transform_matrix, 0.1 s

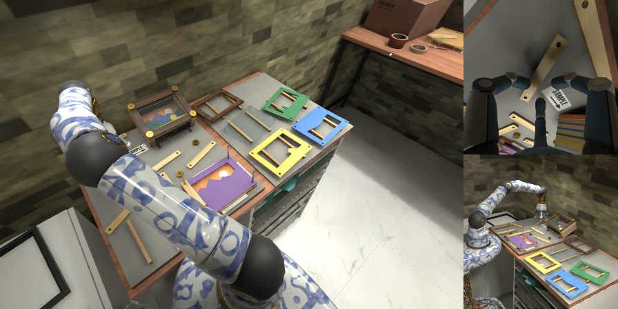R 653 107 51, -1 0 -100, 45 -89 0, 38, tips 0 -26 132, 24 13 132, -24 13 133. Base. Camera 1 103 663, 50 -40 -77, -63 -78 0
matrix: 0.893 0.450 -0.008 0.653 0.450 -0.893 0.000 0.107 -0.008 -0.004 -1.000 0.051; gripper: 0.038; thumb: 0.000 -0.026 0.132; index: 0.024 0.013 0.132; middle: -0.024 0.013 0.133
base: 0.000 0.000 0.000

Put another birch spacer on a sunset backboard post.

matrix: 0.889 0.457 0.004 0.657 0.457 -0.889 0.001 0.109 0.004 0.001 -1.000 0.048
